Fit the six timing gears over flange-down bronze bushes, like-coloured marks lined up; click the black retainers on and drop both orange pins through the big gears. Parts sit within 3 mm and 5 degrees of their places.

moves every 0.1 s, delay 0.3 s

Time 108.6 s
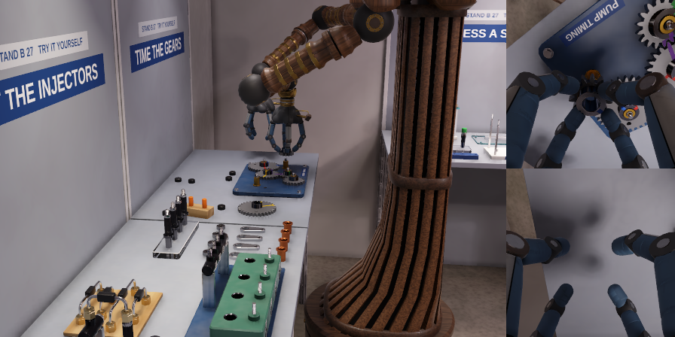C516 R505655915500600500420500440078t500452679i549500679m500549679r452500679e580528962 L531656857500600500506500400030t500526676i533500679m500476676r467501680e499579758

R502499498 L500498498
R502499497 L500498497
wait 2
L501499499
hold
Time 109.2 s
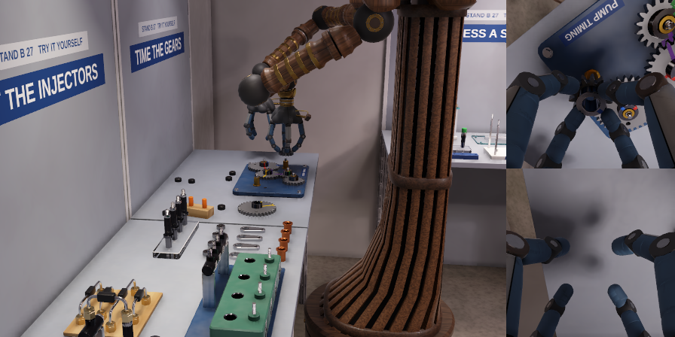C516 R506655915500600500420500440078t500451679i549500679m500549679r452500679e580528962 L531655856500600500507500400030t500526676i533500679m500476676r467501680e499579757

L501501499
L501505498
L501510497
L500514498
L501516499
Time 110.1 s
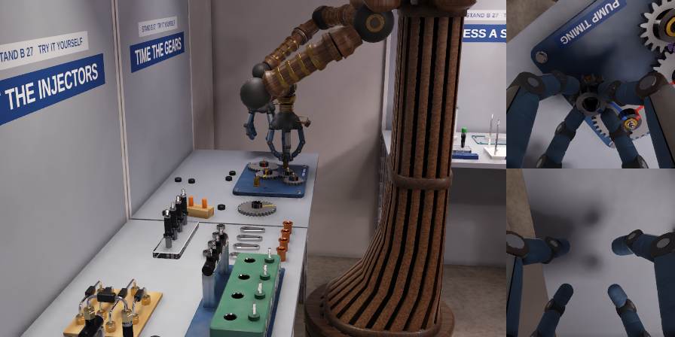C516 R506655914500600500420500440078t500451679i549500679m500549679r452500679e580528962 L531662856500600500507500400030t500526676i533500679m500476676r467501680e501582756

L501506499
L501503499
hold
hold
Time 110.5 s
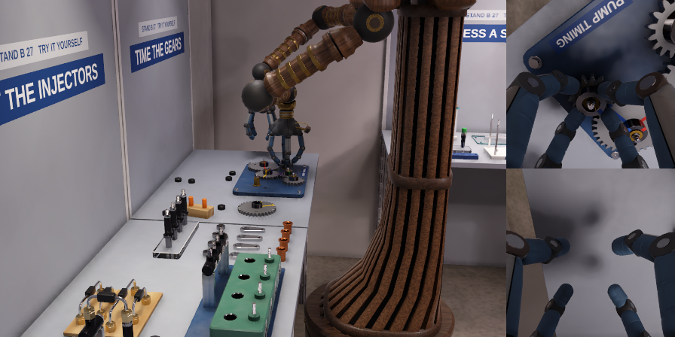C516 R506655914500600500420500440078t500452679i549500679m500549679r452500679e580528962 L531668856500600500507500400030t500526676i533500679m500476676r467501680e502584756

L501501499i463500477m500528482r538499476
Lt500490493i474500485m500517489r527499484
Lt500509500i498500495m500493499r503499495
L501497499t500520502i515500499m500476503r485499499
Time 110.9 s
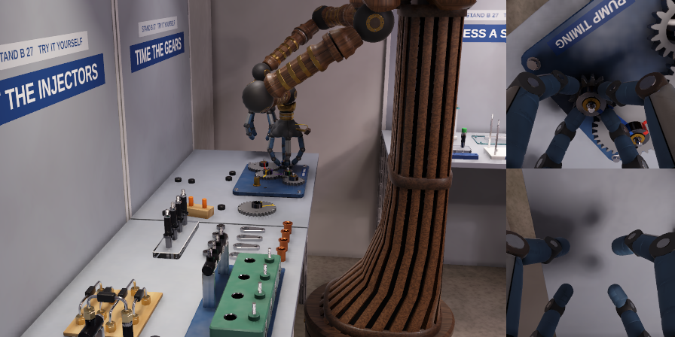C516 R506655914500600500420500440078t500451679i549500679m500549679r452500679e580528962 L531669856500600500507500400030t500526676i533500679m500476676r467501680e502584756

L501490498t500524503i518499500m500472504r482499500
L500482497r481500503
L498472491t500507501i508500501m500490501
L496465481500499499500m500498500e488486484
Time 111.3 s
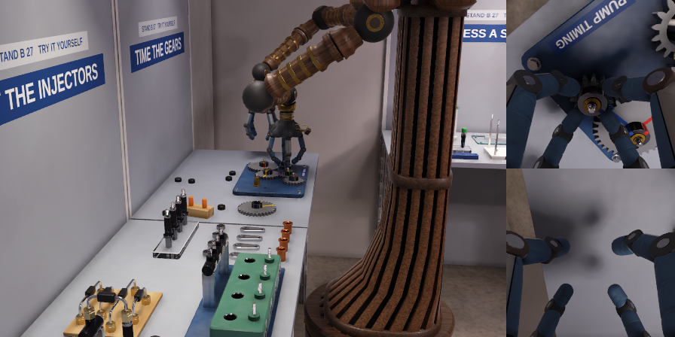C516 R506655914500600500420500440078t500452679i549500679m500549679r452500679e580528962 L531669856500600500507500400054t500539677i537500677m500465676r464500677e502584756

L490474462e487488465
L485489446499498500500e491495448
L484498438499498500500e496498440
L484501438499498500500e499495438
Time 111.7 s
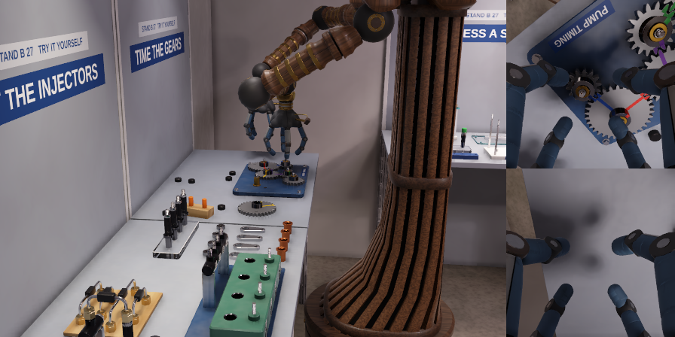C516 R506655915500600500420500440078t500452679i549500679m500549679r452500679e580528962 L529657850500600501507501400081t500550679i550500678m500449679r450500679e499581752

L484502438499498500500e503493438
L484502438499498500500e506491438
L484501438499497499500e509488438
L483501438e512485439
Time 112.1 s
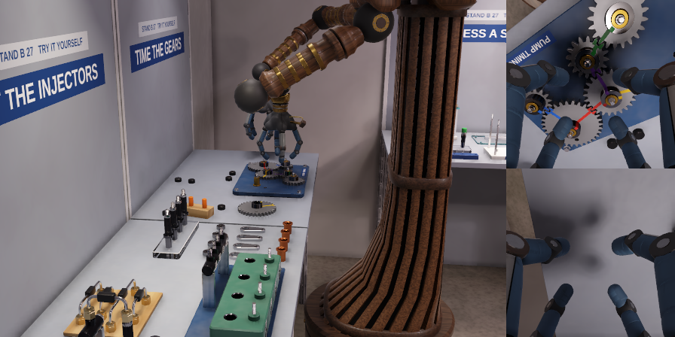C516 R506655914500600500420500440078t500452679i549500679m500549679r452500679e580528962 L522656824500600501510501401081t500550679i550500678m500449679r450500679e497578726

L484502438499498500500e515483441
L484502439499498500500e518481443
L484501439499498500500e522479445
L484501439499498500500e525477447
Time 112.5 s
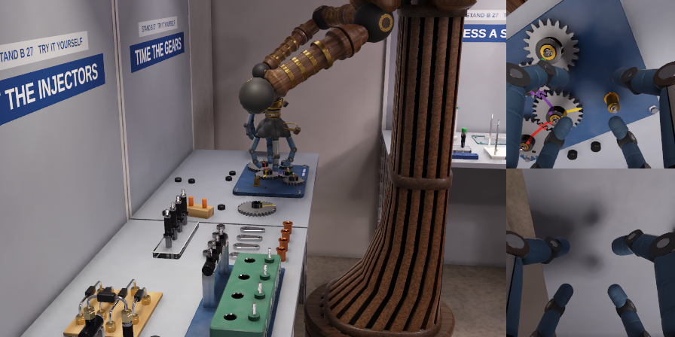C516 R506655914500600500420500440078t500451679i549500679m500549679r452500679e580528962 L514656797500600501513501401081t500550679i550500678m500450679r450500679e501573697

L484501439499498500500
L484501440499498499500
L485501444500497499500
L486500450
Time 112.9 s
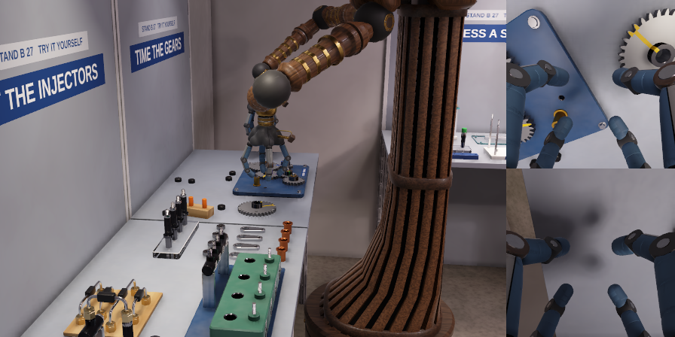C516 R506655914500600500420500440078t500451679i549500679m500549679r452500679e580528962 L507657771500600501516501401081t500550679i550500678m500450679r450500679e511564672

L491500464499499500500
L495500478499499500500
L498500490
hold
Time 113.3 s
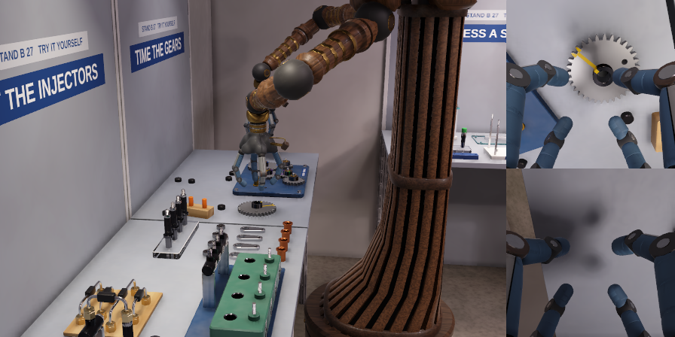C516 R506655914500600500420500440078t500451679i549500679m500549679r452500679e580528962 L501657747501600501519501402081t500550679i550500678m500450679r450500679e525555653

hold
hold
hold
L501509500t500497500i498500500m500502500r502500500
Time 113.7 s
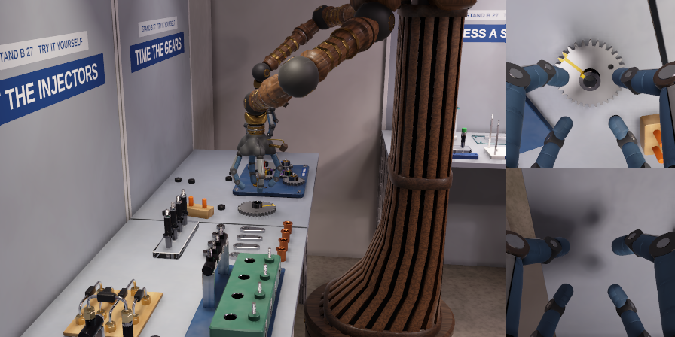C516 R506655914500600500420500440078t500451679i549500679m500549679r452500679e580528962 L500658743501600500520500402081t500550679i550500678m500450679r450500679e528553649

L501521500t500492500i493500500m500508500r508500500e497511506
L501530500500500501500t500488500i489500500m500511500r511500500e498515507
L501533500t500488500i489500500m500511500r511500500
L501527500t500488500i489500500m500512500r512500500
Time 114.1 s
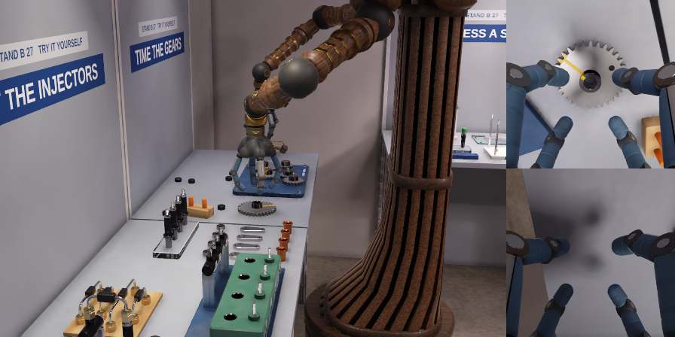C516 R506655914500600500420500440078t500451679i549500679m500549679r452500679e580528962 L500661744501600500520500402079t500549679i549500678m500450679r451500679e528554650

L501518500t500488500i489500500m500512500r512500500
L501509500t500488500i489500500m500512500r512500500
Lt500495500i488500500m500512500r511500500
Lt500498500i495500500m500505500r505500500
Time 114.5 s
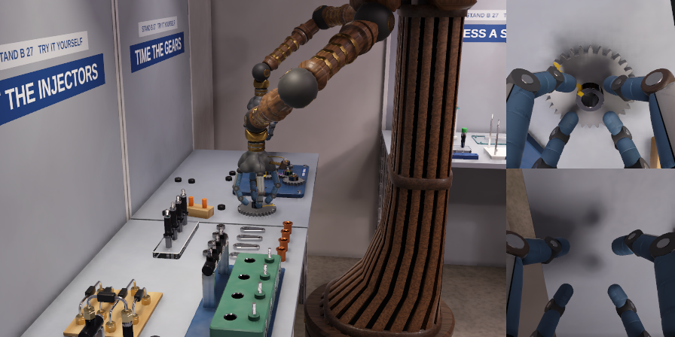C516 R506655914500600500420500440078t500452679i549500679m500549679r452500679e580528962 L500673744500600500520500402051t500534679i536500679m500463679r464500679e528561652

Lt500501500r505500500
Lt500488495i487499493m501513493r513500493
Lt500479489i474499485m501525485r526500485
Lt500477487i471500482m500529482r528500482
Lt500478487i469500481m500530481r529500481
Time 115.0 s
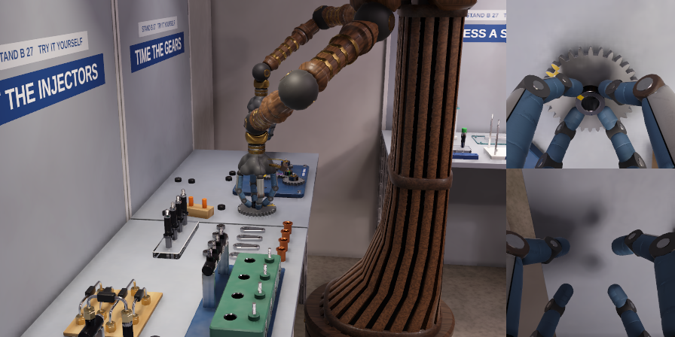C516 R506655914500600500420500440078t500451679i549500679m500549679r452500679e580528962 L500675744500600500520500402035t500527679i528501679m500473679r474500680e529562653

L501498500t500479488i472501483m500529483r527500483
L501492500t500477486i468501479m501533479r531500479
L501482500500499500500t500476486i467501479r532500479
L501464501500496500500
L501449506500491500500m500533479
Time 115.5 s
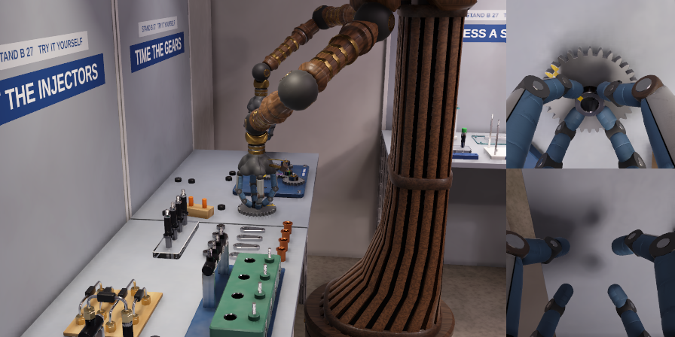C516 R506655914500600500420500440078t500451679i549500679m500549679r452500679e580528962 L500675744500600500520500402030t500524678i526500678m499475678r476500678e529562653

L501454525500485500500
R501499500 L501470546500480500500
L501485559500477500500e472533542
L501494562500476500500e472537550
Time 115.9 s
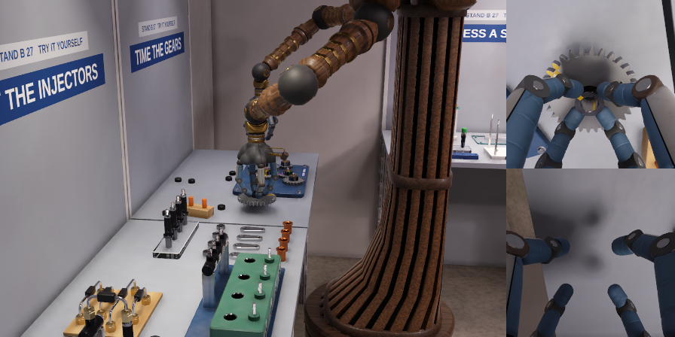C516 R506655914500600500420500440078t500451679i549500679m500549679r452500679e580528962 L500662745500600500527500404030t500524678i526500678m500475678r476500678e529557651

L501497562500475501500i467500479r531502480e476537553
L502497561501476501500e480535554
L503496556501476501500e484530552
L503496549501478501500e489526548
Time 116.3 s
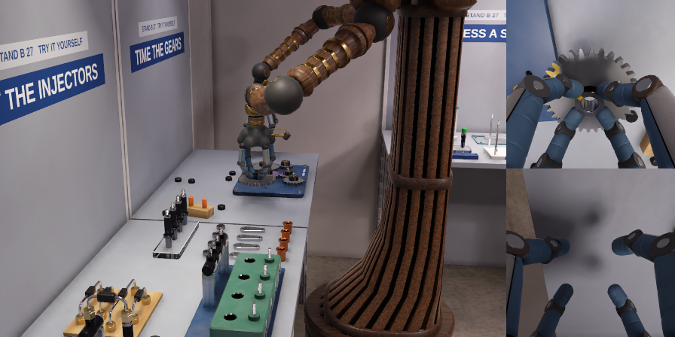C516 R505655914500600500420500440078t500451679i549500679m500549679r452500679e580528962 L500655768501600499557499418030t500524678i526500678m500475678r476500678e518569667

L501496536501483501500e494518535
L501497521501489500500e497510521
R501499498 L501496508501494500500e499504509
Le500501502
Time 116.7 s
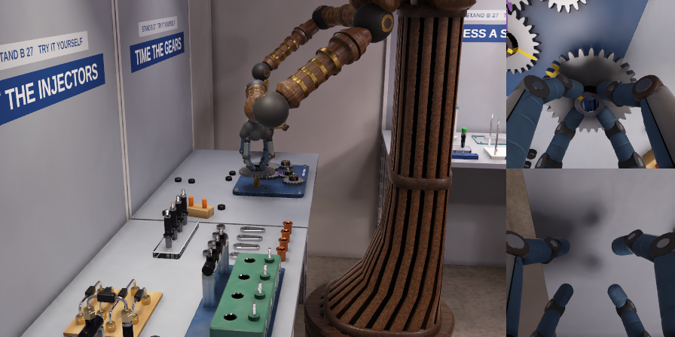C516 R506655915500600500420500440078t500451679i549500679m500549679r452500679e580528962 L500655793500600499583499444030t500524678i526500678m500475678r476500678e511583690

hold
hold
L501501499
L500505499
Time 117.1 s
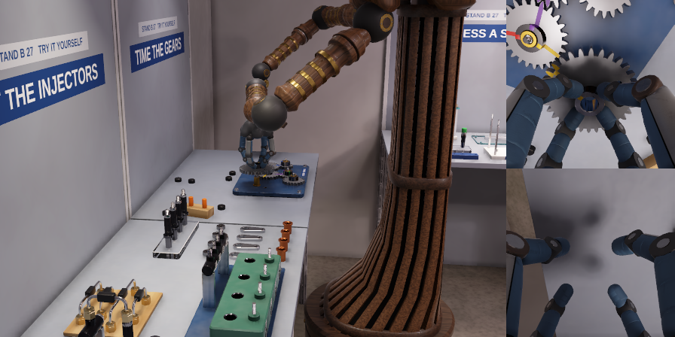C516 R506655914500600500420500440078t500451679i549500679m500549679r452500679e580528962 L500656799500600499589499454030t500524678i526500678m500475678r476500678e511587696

L500510499
L500512499e502503501
L501513499e502503501
L501512498e502503501
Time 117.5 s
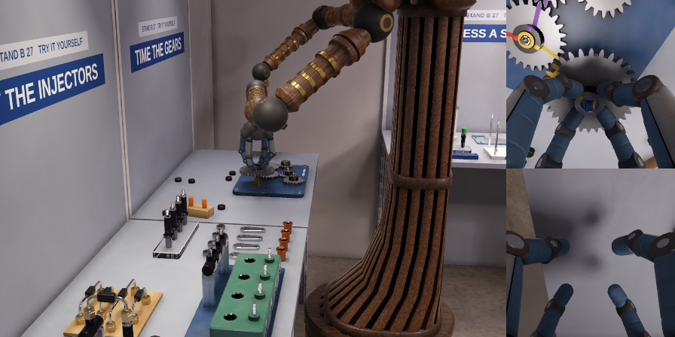C516 R506655914500600500420500440078t500451679i549500679m500549679r452500679e580528962 L500658799500600500588500453030t500524678i526500678m500475678r476500678e511587696

L501510499e502504502
L501508499e502503502
L501505499e501502502
L501502499e500501501
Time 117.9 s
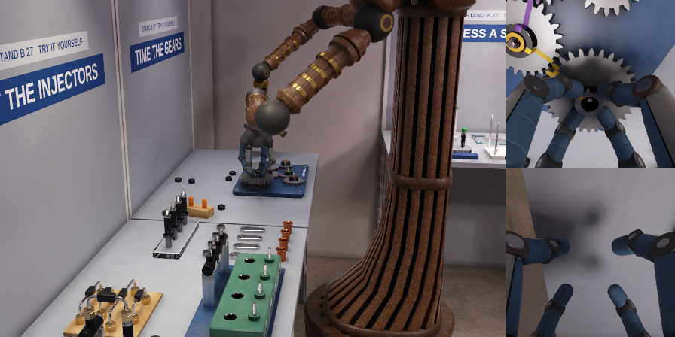C516 R506655914500600500420500440078t500452679i549500679m500549679r452500679e580528962 L500665799500600500588500453030t500524678i526500678m500475678r476500678e513589696

Le499500501
L501496499
hold
hold
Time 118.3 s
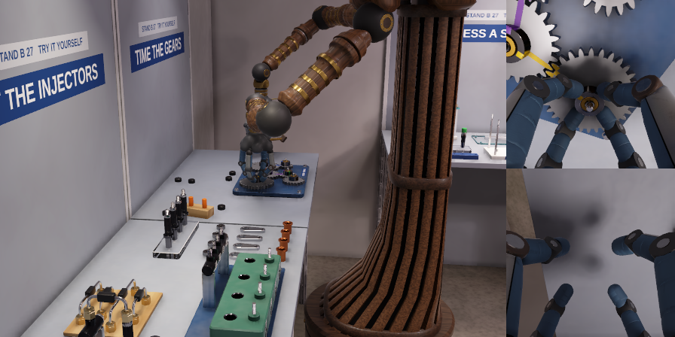C516 R506655914500600500420500440078t500451679i549500679m500549679r452500679e580528962 L500670799500600500588500453030t500524678i526500678m500475678r476500678e514591696

R497499494 L501500499t500488494i482500491m500518491r516501491
R492500488 Lt500501500i499500500m500501500r501500500
R485500478 Li501500500m500499500r499500500
R477500469 L501498499t500501500i502500500m500499500r499500500
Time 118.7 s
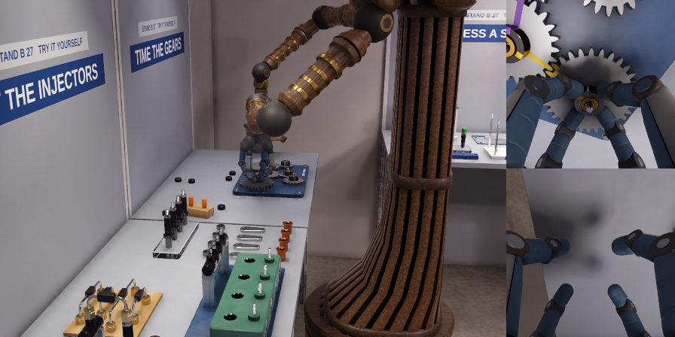C516 R505655914500600500420500440078t500451679i549500679m500549679r452500679e580528962 L500670799500600500588500453030t500524678i526500678m500475678r476500678e514591696

R472501462 L501492499t500501499i502500499m500498499r499500499
R470502459e458512480 L500483498t500502499i502500499m500498499r498500499
R469501458e457511477 L494471494t500510500i509500500m500491500r490500500
R470500458e460512476 L486465486500502500500t500515501i514500501m500486501r485500501
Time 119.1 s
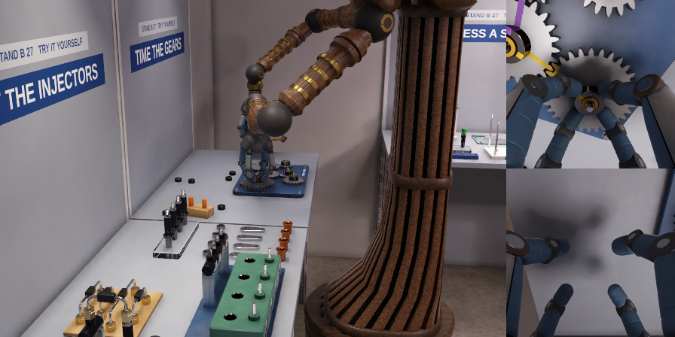C516 R497656904500600500420500440078t500451679i549500679m500549679r452500679e571532959 L500669799500600500588500453035t500527679i529500679m500472679r474500679e514591696

R471501459e460512473 L472475475500505500500t500518501i518500501m500482501r481500501
R469500459 L460491464500507500500t500513500m500486500r485500500
R469501458 L453500459500507500500m500491500r490500500e499478474
R470501458 L452502459500507500500t500503500e499479477
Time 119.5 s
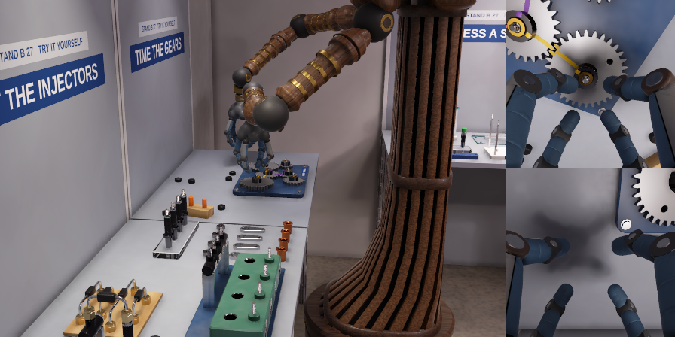C516 R484657886500600500420500440078t500451679i549500679m500549679r452500679e553537950 L495657795500600500587500451056t500538679i538500679m500463679r464500679e511586693

R470501459 L453502459500508500500e500481481
R470501459 L454502460500508500500e500483484
R470501459 L454502460500507501500e499484488
R470501459 L453501460500507501500e498485491
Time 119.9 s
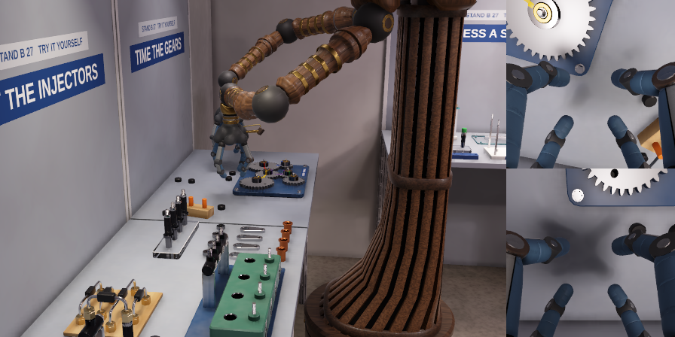C516 R469658868500600500420500440078t500451679i549500679m500549679r452500679e537541937 L474657778500600500581500441077t500548679i548500679m500452679r452500679e511577682

R470501459 L453501460500507501500e497487494
R470501460 L453502460500508501500e495489498
R470501460 L454502461500508501500e493490502
R471501460 L454501462500507501500e491490505
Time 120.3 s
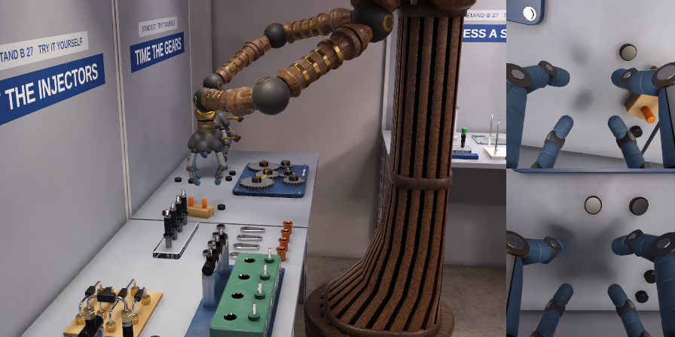C516 R456659849501600500420501440078t500451679i549500679m500549679r452500679e524545920 L453658760500600500574500432078t500549679i549500679m500451679r451500679e511569675

R473501463500500501500 L458501464500507501500e490492508
R476500468 L463501468499507501500e491494510
R483500477 L473500477499505502500e491496510
R490500487 L485499488499503502500
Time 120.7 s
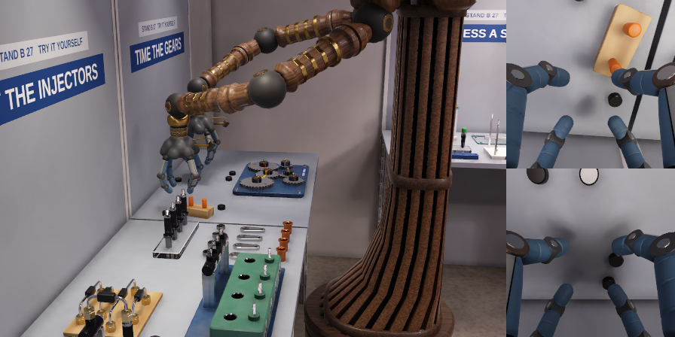C516 R442660831501600500420501440078t500451679i549500679m500549679r452500679e513549901 L432660742501600501565500424078t500549679i549500679m500451679r451500679e509564675

R497499496 L495499496499502501500
R500498500 L500498500
hold
hold
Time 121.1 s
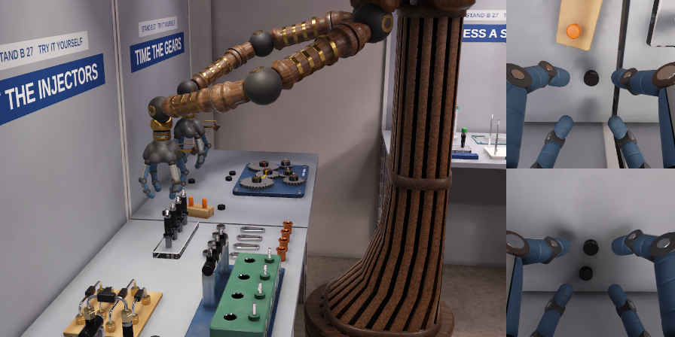C516 R435660822501600500420501440078t500451679i549500679m500549679r452500679e508551887 L421660733500600500560500420078t500549679i549500679m500451679r451500679e506562677

hold
hold
R502499502 L502499502
R502499503 L502499503
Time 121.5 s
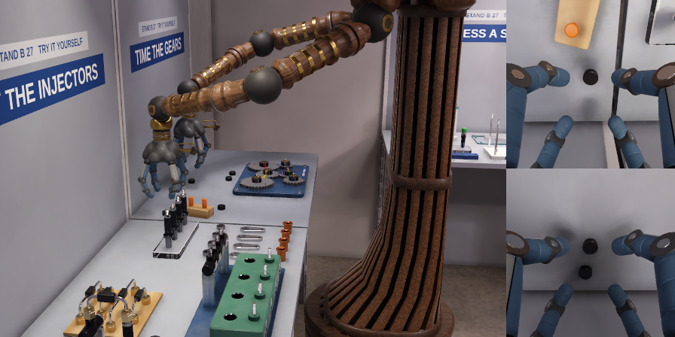C516 R435660822500600500420500440078t500451679i549500679m500549679r452500679e508551887 L421660733500600500559500419078t500549679i549500679m500451679r451500679e506562677

hold
hold
hold
R501509500t500503500i496500500m500497500r503500500
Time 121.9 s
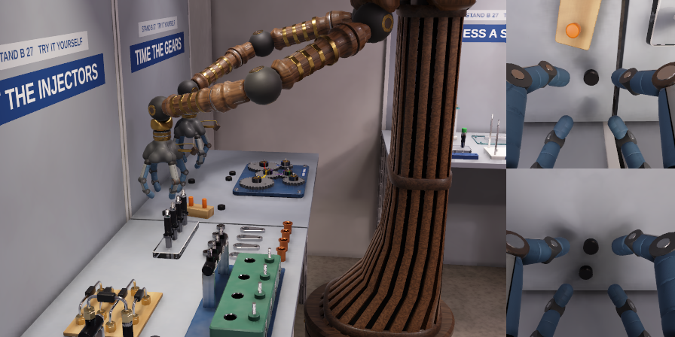C516 R435660823500600500420500440078t500451679i549500679m500549679r452500679e508551887 L422660734500600500559500420078t500549679i549500679m500451679r451500679e506562677

R501521500t500509500i491500500m500491500r509500500
R502531501t500512500i487500500m500487500r513500500e501520483
R502535501t500512500i487500500m500487500r513500500e502521481
R502529500t500512500i487500500m500487500r513500500e502519483
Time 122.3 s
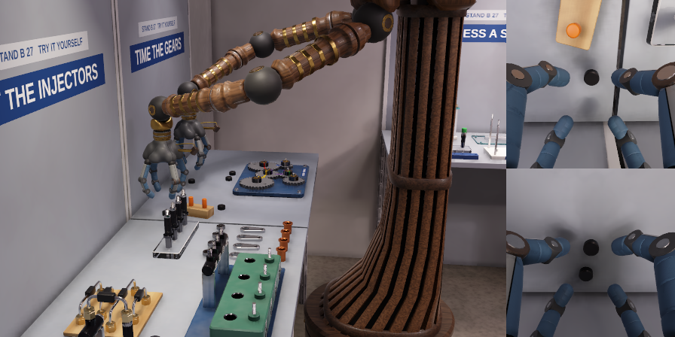C516 R435663823500600500420500440076t500453679i547500679m500548679r453500679e508552887 L422660734500600500559500420078t500549679i549500679m500451679r451500679e506562677

R503519501t500512500i487500500m500487500r513500500
R502507501t500512500i487500500m500487500r513500500
R502501501t500503499i495500498m500495498r505500498
Rt500511495i483500492m500483492r517500492
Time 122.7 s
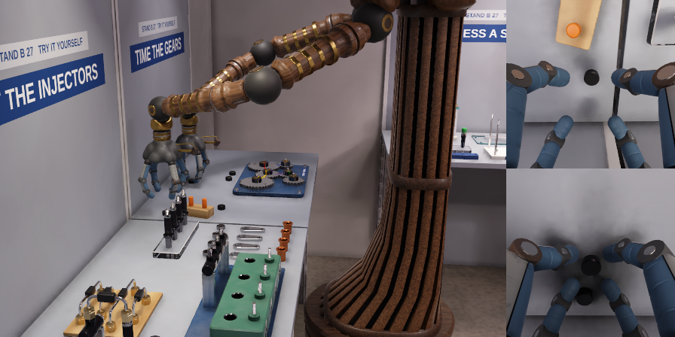C516 R435677823500600500420501440046t500468679i532500680m500533679r468500679e509560881 L421660734500600500559500420078t500549679i549500679m500451679r451500679e506562677

Rt500520489i471500483m500471483r529500483
Rt500526485i464500476m500464477r536500476
hold
hold
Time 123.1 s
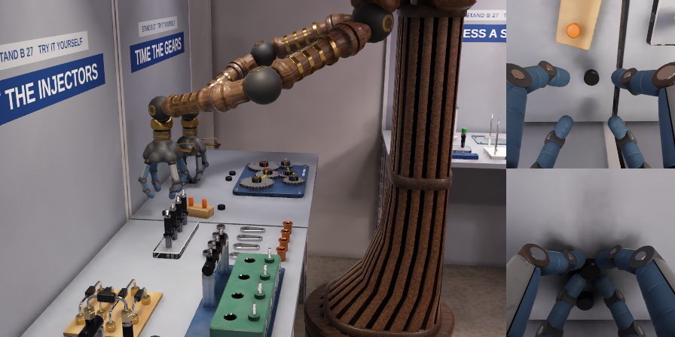C516 R435678823500600500420500440024t500478677i521500677m500521677r479499677e510561880 L422660734500600500559500420078t500549679i549500679m500451679r451500679e506562677

R501499500
R501495500r534501477
R501488501
R501476501
R502462500e495480509
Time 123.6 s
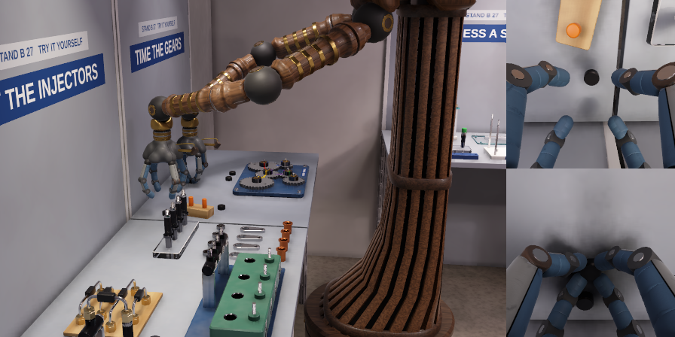C516 R435678823500600500420500440021t500480677i520500677m500520677r480499677e510561880 L422660734500600500559500420078t500549679i549500679m500451679r451500679e506562677

R511456501e497473518
R528460502
R544473502
R555489503e511492532
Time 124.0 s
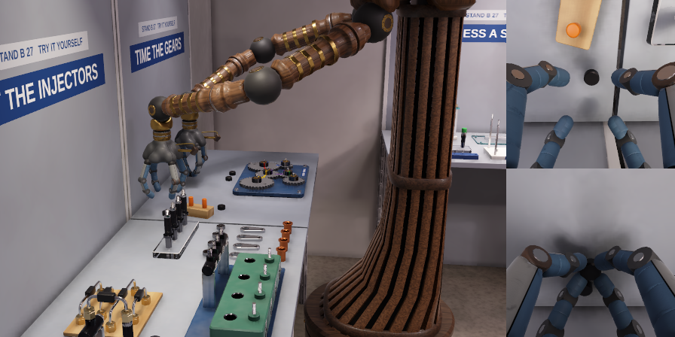C516 R435668822499600500420500440021t500480677i520500677m500520677r480500677e509555885 L421660734500600500559500420078t500549679i549500679m500451679r451500679e506562677

R560498503e512495529
R561501502e513500526
R561501502e513502523
R561501502e513502522
